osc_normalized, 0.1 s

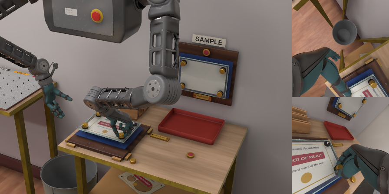R 32 -81 74, 0 0 -100, 63 -77 0, 14, tips 17 32 124, 24 60 125, 7 63 125, -10 43 56. L 89 241 94, 0 -87 -50, 0 -50 87, 96, tips 15 12 123, 24 -106 124, 6 -106 125, -10 -41 66. Base. Camera -1231 -764 1025, 80 36 -47, 42 -91 1

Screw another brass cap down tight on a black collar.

[0.002, 0.001, 0.000, -0.002, -0.001, -0.179, 1.00, 0.000, 0.000, 0.000, 0.000, 0.000, 0.000, 0.000, 0.000, 0.000, 0.000, 0.000, 0.000, 0.000, 0.000, 0.000, 0.000, 0.000, 0.000, -1.00, 0.000, 0.000, 0.000, 0.000, 0.000, 0.000, 0.000, 0.000, 0.000, 0.000, 0.000, 0.000, 0.000, 0.000, 0.000]
